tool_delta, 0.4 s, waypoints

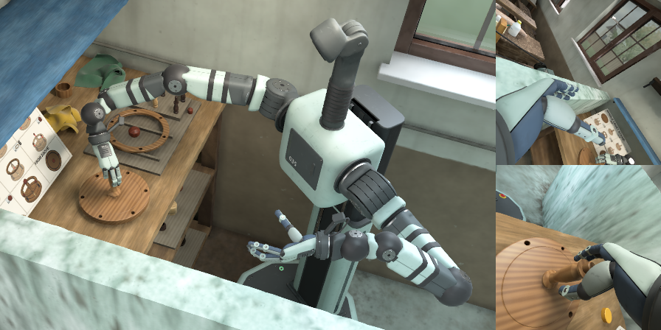R -281 1441 1318, 0 100 1, 47 1 -88, 51, tips 12 9 105, 20 72 105, 5 72 105, -8 34 55. L 144 1108 879, -80 -10 59, 60 -25 76, 81, tips 13 10 103, 18 -89 104, 3 -89 105, -11 -90 102. Base. Camera 1553, 7 72 70, 100 -9 0

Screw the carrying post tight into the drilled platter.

R501499498500500471502t500498500i500499500m500501500r500500500 L500500500500500500500 B500500500
